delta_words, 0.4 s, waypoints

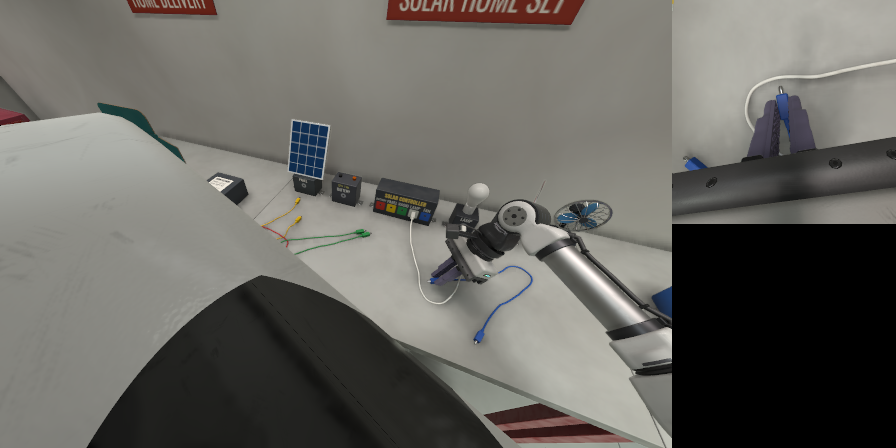R 260 497 301, -43 90 -3, -8 0 100, 11. Base. Camera 542, 0 71 70, 100 0 0

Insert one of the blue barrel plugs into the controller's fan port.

R left 5 up 33 away 52 cw 39 close 11 B500500500
